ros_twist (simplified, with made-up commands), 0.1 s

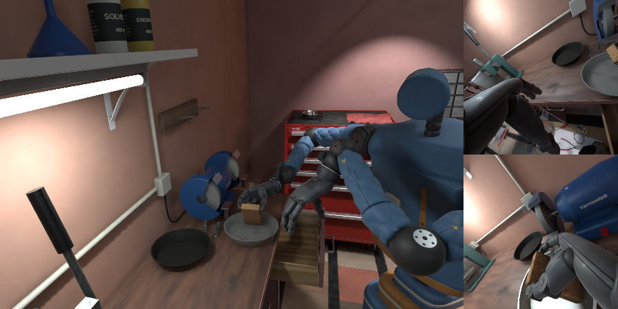R 556 -309 229, 55 77 -32, 78 -61 -12, 42, tips 17 5 124, 27 84 125, 6 44 72, -13 40 64. L 496 -47 316, 0 0 -100, -100 0 0, 96, tips 17 13 122, 29 -106 123, 6 -107 125, -18 -107 121. Camera 903 599 790, -28 -90 -34, -95 32 -5

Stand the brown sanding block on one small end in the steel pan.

right_twist: {linear: {x: 0.001, y: 0.008, z: 0.010}, angular: {x: 0.00, y: 0.00, z: 0.00}}
right_gripper: {position: 0.039}
right_thumb: {thumb_x: 0.000, thumb_y: 0.000, thumb_z: 0.000}
right_index: {index_x: 0.000, index_y: 0.000, index_z: 0.000}
right_middle: {middle_x: 0.000, middle_y: 0.000, middle_z: 0.000}
right_ring: {ring_x: 0.000, ring_y: 0.000, ring_z: 0.000}
left_twist: {linear: {x: 0.000, y: 0.000, z: 0.000}, angular: {x: 0.00, y: 0.00, z: 0.00}}
left_gripper: {position: 0.096}
left_thumb: {thumb_x: 0.000, thumb_y: 0.000, thumb_z: 0.000}
left_index: {index_x: 0.000, index_y: 0.000, index_z: 0.000}
left_middle: {middle_x: 0.000, middle_y: 0.000, middle_z: 0.000}
left_ring: {ring_x: 0.000, ring_y: 0.000, ring_z: 0.000}
